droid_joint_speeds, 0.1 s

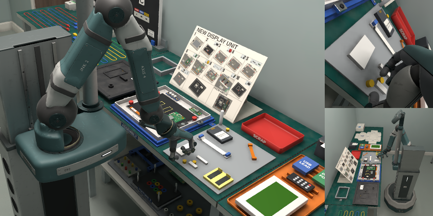R joints -67 24 144 -27 -24, 220 372 29, 25 -2 -97, 8 100 0, 21, tips 17 22 107, 17 72 108, 6 44 74. Torso joints 575. Base. Camera 986 -370 900, -65 54 -53, 62 79 4

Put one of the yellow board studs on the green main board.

[-0.01, 0.13, -0.10, -0.02, 0.01, 0.79, 0.003, 0.031, -0.003, 0.003, -0.059, 0.000, 0.000, 0.000, 0.000, 0.000, 0.000, 0.000, 0.00]
